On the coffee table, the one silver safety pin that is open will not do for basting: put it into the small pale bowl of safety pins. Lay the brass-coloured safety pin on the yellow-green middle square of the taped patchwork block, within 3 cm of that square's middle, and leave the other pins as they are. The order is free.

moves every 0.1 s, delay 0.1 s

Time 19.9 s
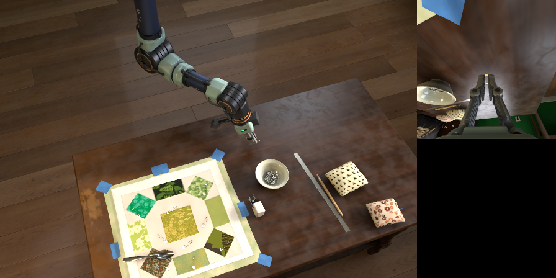C556 R538776430534594499505499600006e461724482

R466500460499520500500
R468500461499520500500
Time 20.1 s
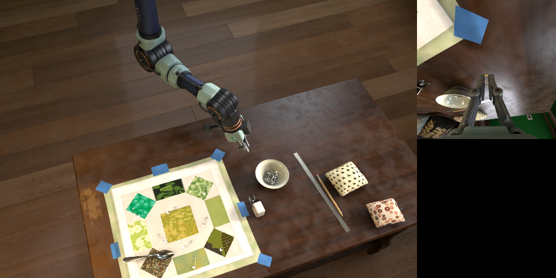C556 R529776420534594493521499598006e460724483

R468499461499520500500
R469499462499520501500
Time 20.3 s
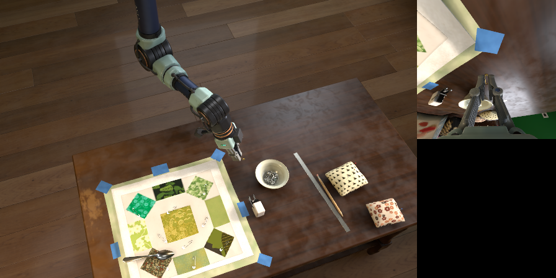C556 R522776412533594488535499594006e461724483

R469499462499520501500
R470499463499520501500
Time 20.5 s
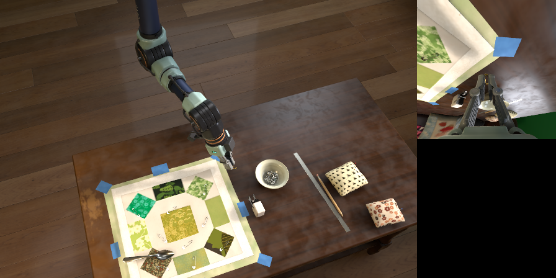C556 R517776406532594485545499589006e462724481

R469499463499520500500
R468499461499520500500
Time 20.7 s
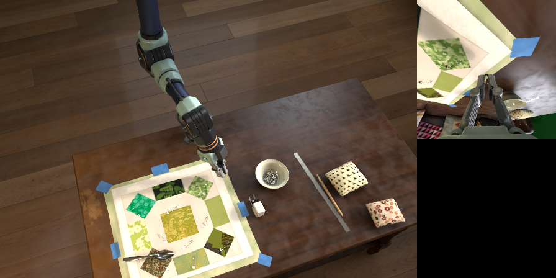C556 R511775399529594480557500582006e463724479

R467499460500520501500
R467499459500520501500
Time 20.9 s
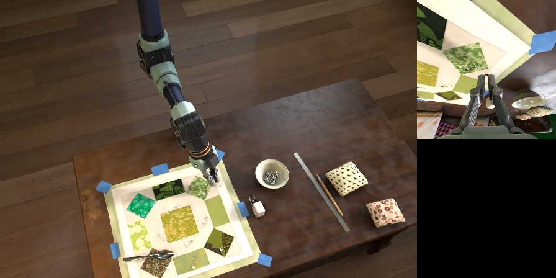C556 R504775391527593477567499574006e464724475

R466499459499519501500
R466499459499518501500
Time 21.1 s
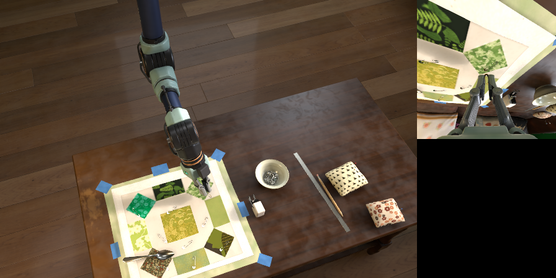C556 R498775382523594474577499564006e465723471

R469500463499515501500
R473501467499512500500
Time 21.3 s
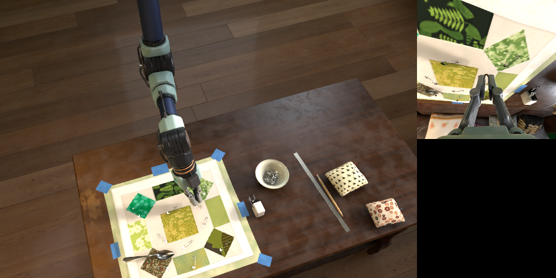C556 R491775375519594471584499554006e465723465

R480502476500509500500
R487503485500505501500
